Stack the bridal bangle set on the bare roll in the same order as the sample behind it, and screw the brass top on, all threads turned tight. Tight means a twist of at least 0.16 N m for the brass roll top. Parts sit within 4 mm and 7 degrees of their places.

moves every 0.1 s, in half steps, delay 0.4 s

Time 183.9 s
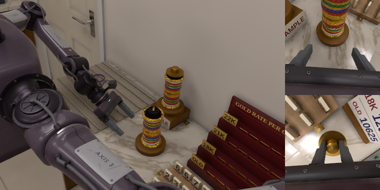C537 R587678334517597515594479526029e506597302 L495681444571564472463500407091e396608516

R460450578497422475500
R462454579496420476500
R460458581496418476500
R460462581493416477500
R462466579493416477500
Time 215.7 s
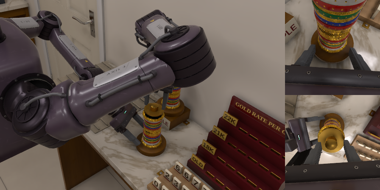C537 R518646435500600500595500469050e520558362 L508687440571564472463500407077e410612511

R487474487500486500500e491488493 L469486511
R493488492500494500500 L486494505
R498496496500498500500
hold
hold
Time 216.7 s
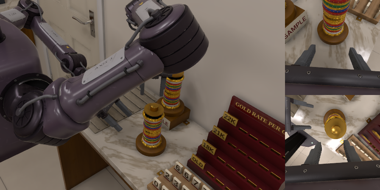C537 R514634432500600500600500494050e515549358 L493679446571564472463500407077e394606516

hold
hold
hold
hold
hold
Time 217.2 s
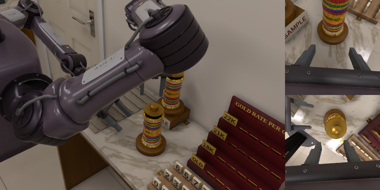C537 R514634432500600500600500494050e515550358 L493679446571564472463500407077e394606516

done
